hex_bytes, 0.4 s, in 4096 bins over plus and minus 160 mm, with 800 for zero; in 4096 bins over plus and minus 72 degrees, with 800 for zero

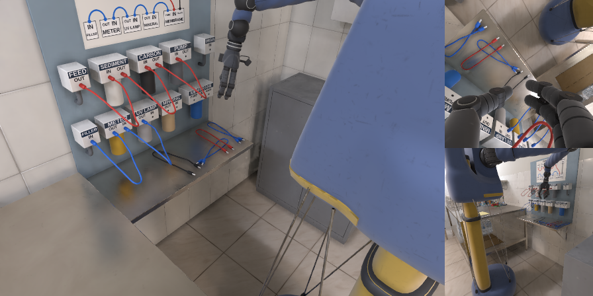R 25 528 1161, -19 97 -16, 14 -13 -98, 22, tips 0 -23 176, 15 21 178, -15 22 178. Base. Camera 1644, 3 57 82, 100 -4 0

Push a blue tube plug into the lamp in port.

A328A9CCC80E869599DB5800800800800800800800800800800800800
